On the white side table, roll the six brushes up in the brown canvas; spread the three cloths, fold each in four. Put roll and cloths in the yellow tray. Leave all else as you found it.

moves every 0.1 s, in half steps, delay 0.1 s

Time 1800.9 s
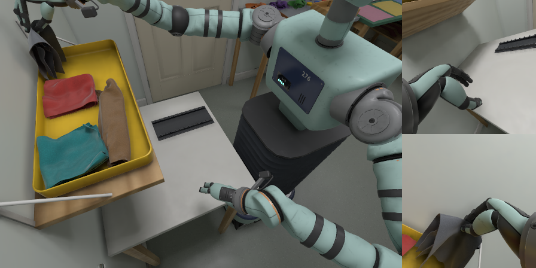C554 R401561369444579475422439484000t512530605i518541605m505542605e483583432 L516649305489594533597517482040t513487604i518435605m503434605e608609250

R493508501
R497508501
R505508503
R511508505499500502500
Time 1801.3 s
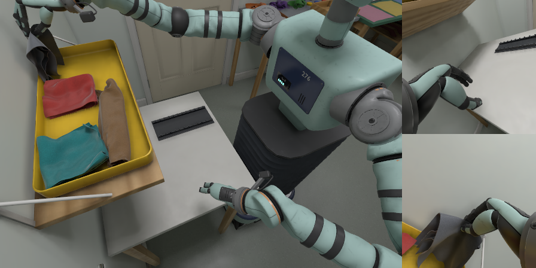C554 R399564369444579475422439484000t512530605i518541605m505542605e483583432 L516649305489594533597517482040t513487604i518435605m503434605e608609250

R516508508498500504500
R521510511498500504500
R523510512498500504500
R523510512
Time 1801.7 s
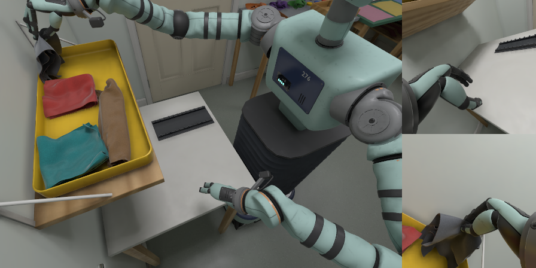C554 R403567371442577474424437485000t512530605i518541605m505542605e483587436 L516649305489594533597517482040t513487604i518435605m503434605e608609250

R525508512
R525508512
R526508511
R528508512
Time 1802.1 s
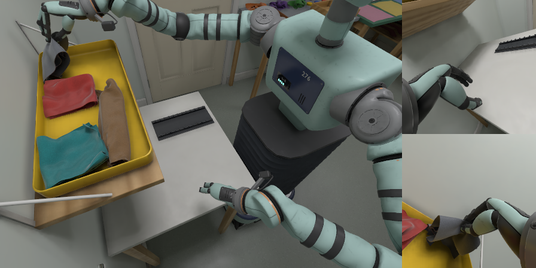C554 R408569373441577474424437485000t512530605i518541605m505542605e484591441 L516649305489594533597517482040t513487604i518435605m503434605e608609250

R527506513
R527508513
R525510512
R523510512501500498500
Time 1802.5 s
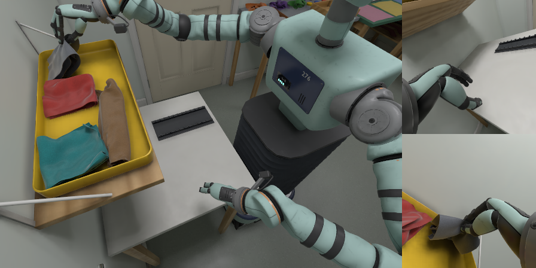C554 R413572376441577474424437485000t512530605i518541605m505542605e485594445 L516649305489594533597517482040t513487604i518435605m503434605e608609250

R522512509503500495500
R521514506502500492500
R521514508503500490500
R521514508505500489500
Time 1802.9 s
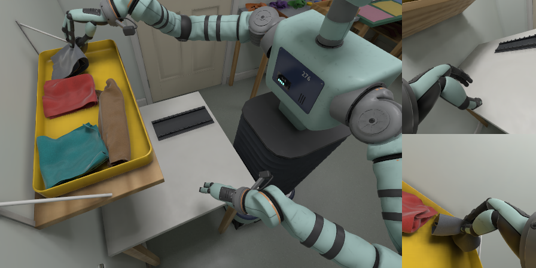C554 R418575377444579475422440484000t512530605i518541605m505542605e486596448 L516649305490594533597517482040t513487604i518435605m503434605e608609250

R521512506506500487500
R521512508506500487500
R521512508507502486500
R521514508506502483500e498488499
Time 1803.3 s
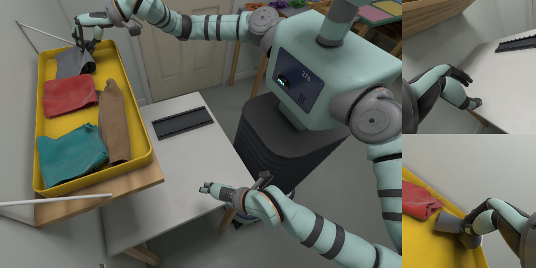C554 R422579379452585479416448482000t512530605i518541605m505542605e487596449 L516649305489594533597517482040t513487604i518435605m503434605e608609250

R520514505506504479500
R519516507507506477500
R520514505509504478500
R517512506509504478500
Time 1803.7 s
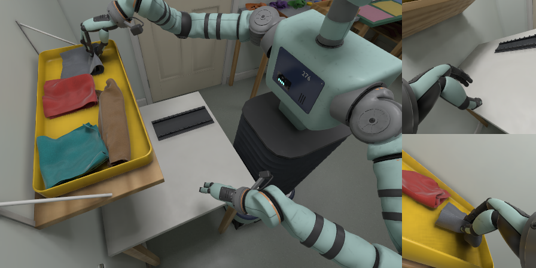C554 R427584380465593485409463482000t512530605i518541605m505542605e486594449 L516649305490594533597517482040t513487604i518435605m503434605e608609250

R513508506507506481500
R510504503504504487500
R506502501502502492500
hold
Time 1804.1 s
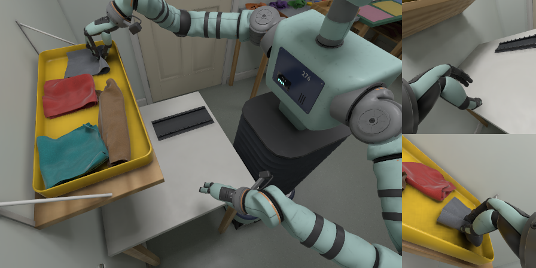C554 R429586381477597490404475484000t512530605i518541605m505542605e485591447 L516649305489594533597517482040t513487604i518435605m503434605e608609250

hold
R503496504501500498500
Rt503519492i499491495m499496497
R505496503t501503498i500505500m499508500
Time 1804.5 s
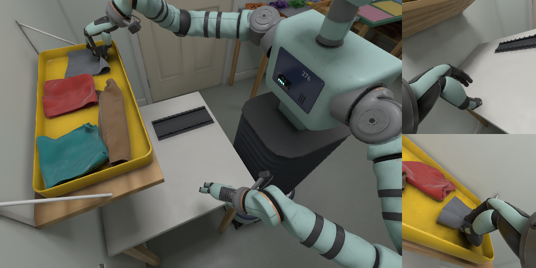C554 R429586381478597490404477484000t512530605i518541605m505542605e485591447 L516649305489594533597517482040t513487604i518435605m503434605e608609250

R505496503501500498500t501490500i500512500m499513500
R505496503502500496500t501486500i499518501m499516500
R505496503502500496500t500485501i499518500m499514500
R505494503t500493500i500510500m499508500
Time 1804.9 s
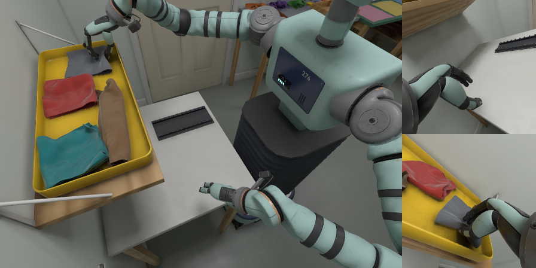C554 R430586381480598491404479483021t513522605i518555606m504556605e485590446 L516649305489594533597517482040t513487604i518435605m503434605e608609250

R505494503502500496500i500503499m500503500
R505494503
R504492500502500496500i500499500
hold
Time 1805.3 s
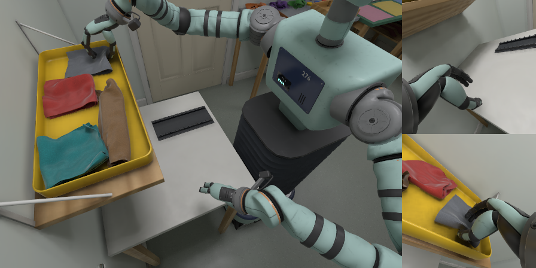C554 R431585382482598492403481483031t513518604i518561605m504561605e485589446 L516649305489594533597517482040t513487604i518435605m503434605e608609250

R504494502501500498500t500498500i500502500m500502500
R504490502501500498500i500503500m500503500
R502484501502498496500t500498500
R500480500m500501500
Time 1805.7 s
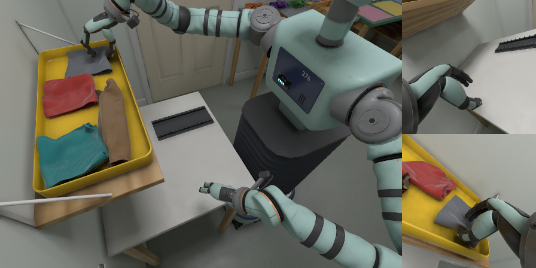C554 R431584382484599493403484483034t513516604i518563605m504563605e485587445 L516649305489594533597517482040t513487604i518435605m503434605e608609250

R500478500501496498500t500499500
R502474501501494498500
R502472501501494498500
R502472501501494498500
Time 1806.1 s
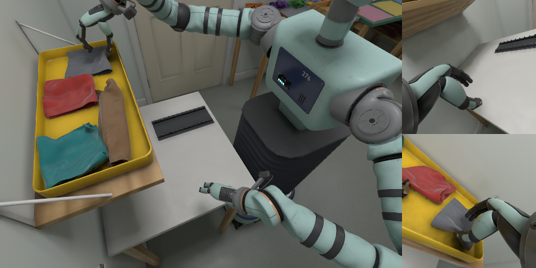C554 R431579381487599494403486479036t513515604i518564605m504564605e484584443 L516649305489594533597517482040t513487604i518435605m503434605e608609250

R500474500502494501500t500498500i500502500m500502500
R498476499502492501500
R499474497500490500500t500498500
R500474496500488500500
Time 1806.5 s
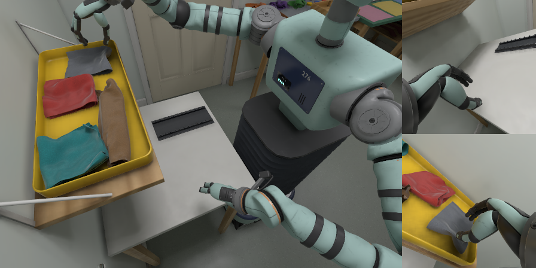C554 R430574381488599494405486474039t513514604i518565605m504565605e484581442 L516649305489594533597517482040t513487604i518435605m503434605e608609250

R498474495501486503500
R497472496501484503500
R497472496502484501500
R496474494500484500500
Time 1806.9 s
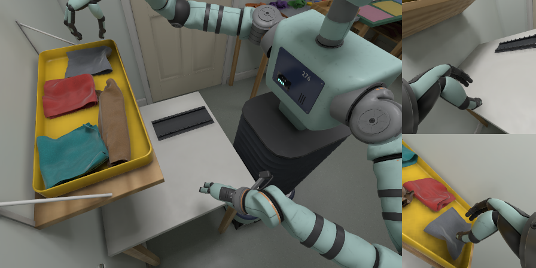C554 R429569380488599494408486463040t512513604i518565605m504566605e484578439 L516649305489594533597517482040t513487604i518435605m503434605e608609250

R496476494499484502500
R498478495501484503500
R499480497502486501500
R499484497500490500500
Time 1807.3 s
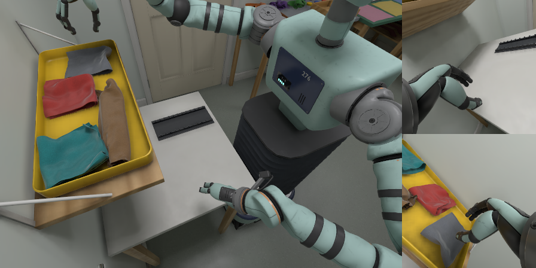C554 R428564378488599493414486452040t512513604i518565605m504566605e484575436 L516649305489594533597517482040t513487604i518435605m503434605e608609250

R499488497500492500500
R500492500
hold
hold
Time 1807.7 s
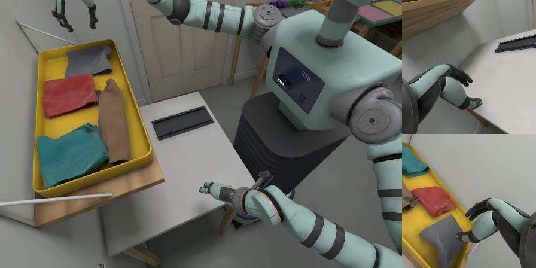C554 R427562377489599493416486447040t512513604i518565605m504566605e484574434 L516649305489594533597517482040t513487604i518435605m503434605e608609250

R504500497502502505500
R504502493505506512500
R504504488510508516500
R503504486511510519500
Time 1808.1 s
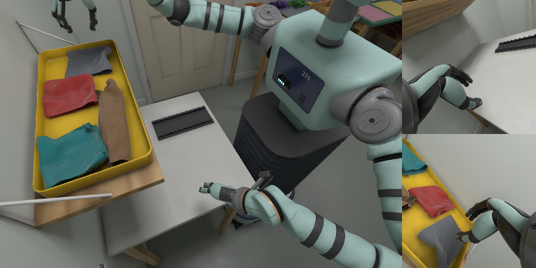C554 R427563376483598496415483449040t512513604i518565605m504566605e484574434 L516649305490594533597517482040t513487604i518435605m503434605e608609250

R504506482512512521500
R504508479515514523500
R502510479516514526500
R503510477516514526500
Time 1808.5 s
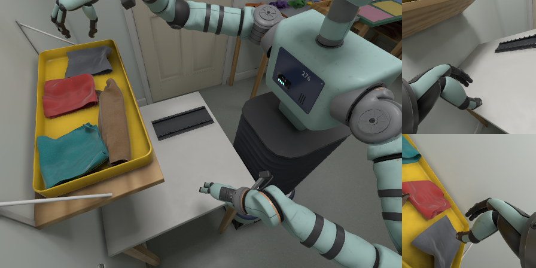C554 R427565372466594509414474456040t512513604i518565605m504566605e483576432 L516649305489594533597517482040t513487604i518435605m503434605e608609250

R504510478516516526500
R504510478517516529500
R503510477516514526500
R501510480515512523500
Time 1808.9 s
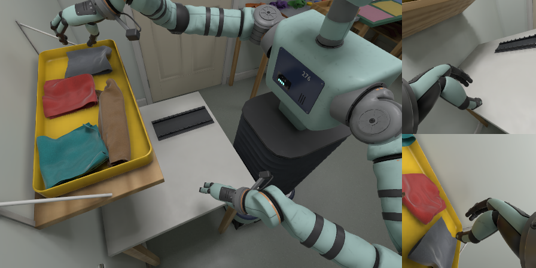C554 R426568367450583525416461461040t513513604i518565605m504566605e483578428 L516649305489594533597517482040t513487604i518435605m503434605e608609250

R502508483513512522500
R503506486511510519500
R503504490508508515500
R503504495505506512500
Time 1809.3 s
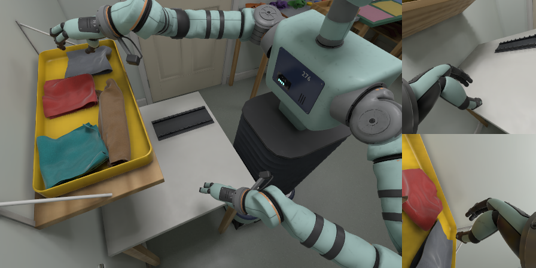C554 R426570363441571537420452464040t513513604i518565605m504566605e483580422 L516649304489594533597517482040t513487604i518435605m503434605e608609250

hold
R502498501502500501500
hold
hold
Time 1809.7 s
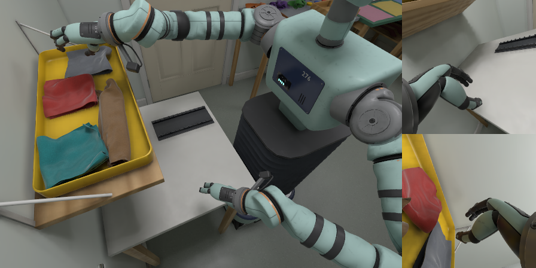C554 R426570362439568540421450464040t513513604i518565605m504566605e484581421 L516649304489594533597517482040t513487604i518435605m503434605e608609250

R500496509496500494500t500497500i500502500m500502500
R497498514490500488500t500496500i500504500m500504500
R497498519488500483500
R496498521487500480500
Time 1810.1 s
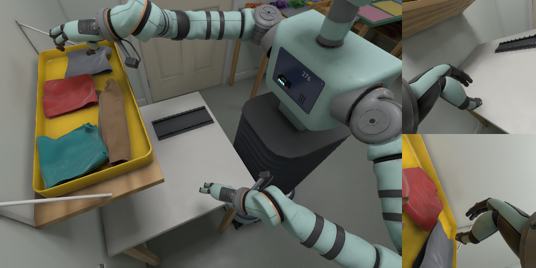C554 R426570364443573537418453466045t512511604i518568605m504568605e483581421 L516649304489594533597517482040t513487604i518435605m503434605e608609250

R496498522486500479500
R495500524485500477500
R495502524484500474500
R494502526482500473500
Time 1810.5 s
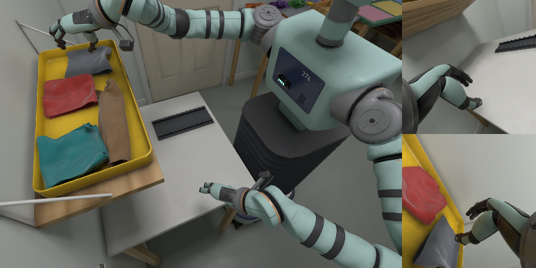C554 R424571368457586528411465471047t512510604i518569605m504569605e483581423 L516649304489594533597517482040t513487604i518435605m503434605e608609250

R494502526482500473500
R494504526482500473500
R494504526482500473500
R494504526483502476500
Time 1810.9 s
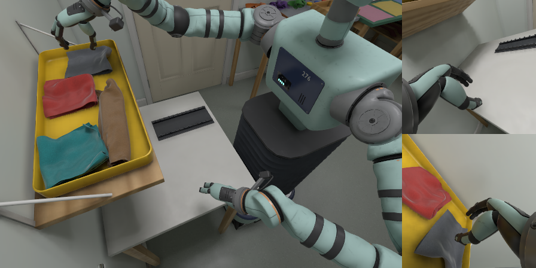C554 R423573373476596515405481475047t512510604i518569605m504569605e483580425 L516649305489594533597517482040t513487604i518435605m503434605e608609250

R496506522486502479500
R496508521487500480500
R496508518488500483500
R497506514489500486500
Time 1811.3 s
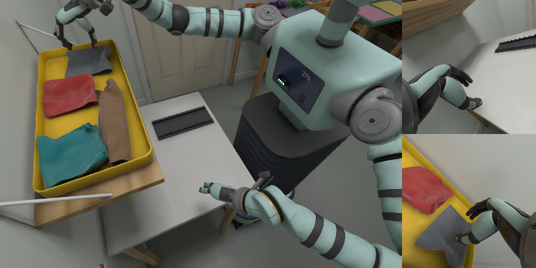C554 R422575377493600505403494476047t512510604i518569605m504569605e483579427 L516649305489594533597517482040t513487604i518435605m503434605e608609250

R499506511494500490500
R500508509496500494500
R502510505
R503512504
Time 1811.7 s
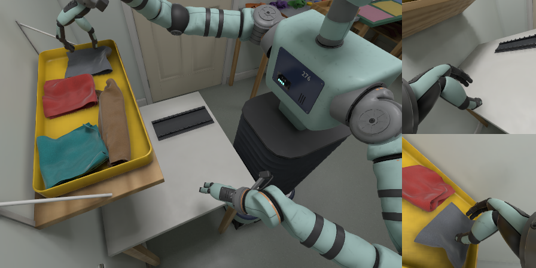C554 R422578379500600500403500477047t512510604i518569605m504569605e483579428 L516649305489594533597517482040t513487604i518435605m503434605e608609250

R504514502500500500500
R504516502
R504518502
R504518502
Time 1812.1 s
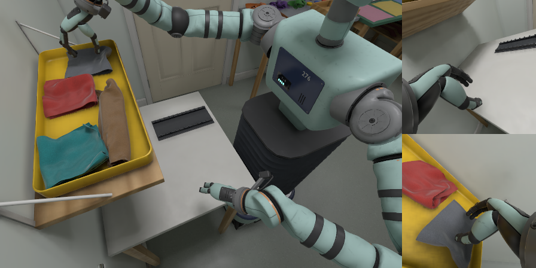C554 R422582379500600500403500477047t512510604i518569605m504569605e483582429 L516649305489594533597517482040t513487604i518435605m503434605e608609250

R502518501
R502516501
R504510502
R503508504
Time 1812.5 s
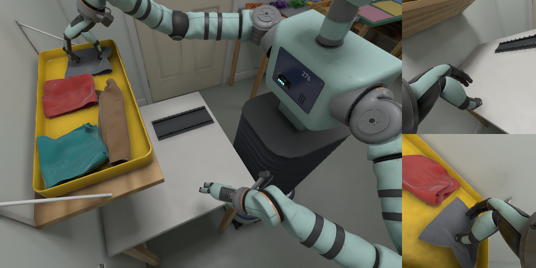C554 R422586378500600500403500477047t512510604i518569605m504569605e483585430 L516649305489594533597517482040t513487604i518435605m503434605e608609250

hold
hold
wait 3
R504496500
hold
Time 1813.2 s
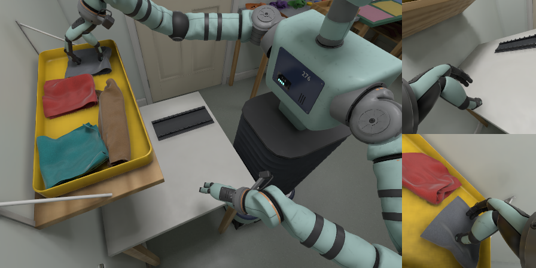C554 R422587379500600500403500477047t512510604i518569605m504569605e483586431 L516649305489594533597517482040t513487604i518435605m503434605e608609250

hold
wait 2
R503500504
hold
R502500501
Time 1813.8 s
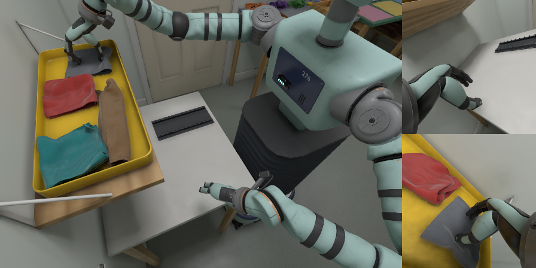C554 R422587379500600500403500477047t512510604i518569605m504569605e483586431 L516649305489594533597517482040t513487604i518435605m503434605e608609250

R502500501
R504500502
R504500502
hold
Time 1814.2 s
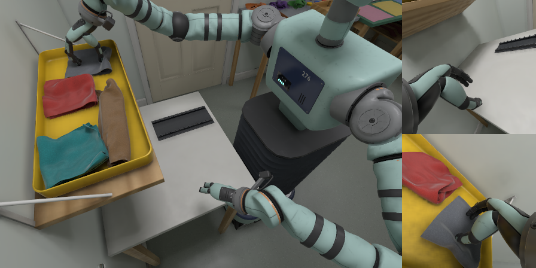C554 R422588378500600500403500477047t512510604i518569605m504569605e483587431 L516649305489594533597517482040t513487604i518435605m503434605e608609250

R503500504
R503502504
R502502501
Rt500499500
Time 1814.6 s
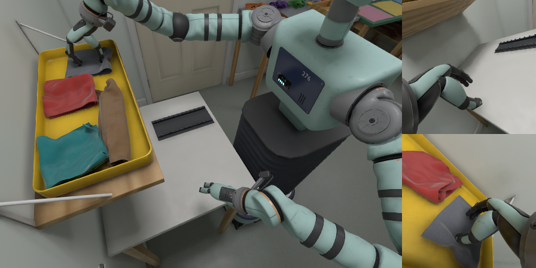C554 R422588379500600500403500477047t512510604i518569605m504570605e483587431 L516649305489594533597517482040t513487604i518435605m503434605e608609250

R502502501500498500500
R503502499500496500500
R503500499500496500500
R504502497500494500500i500501500
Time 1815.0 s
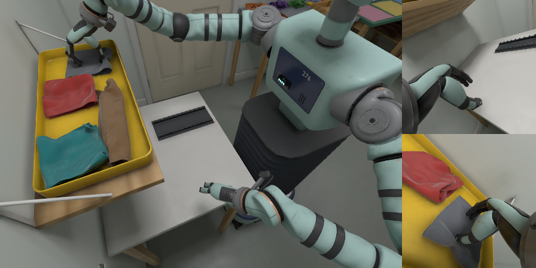C554 R422588378499600500403499475047t512509604i518569605m503569605e483587431 L516649305489594533597517482040t513487604i518435605m503434605e608609250

R504502497498494499500t501499500
R504500497498494499500
R504500497500494500500m500501500
R504502497501494498500t501499500
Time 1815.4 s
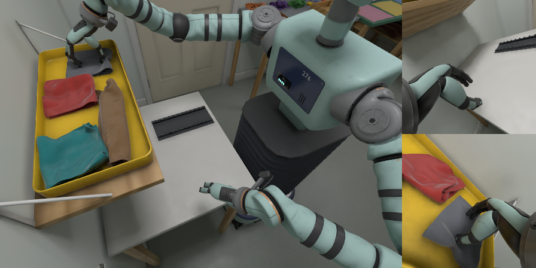C554 R422588377499600500404499471048t513509604i518569605m503569605e483588431 L516649305489594533597517482040t513487604i518435605m503434605e608609250

R504500497501494498500
R504500497500494500500
R504500497
R503500499500496500500
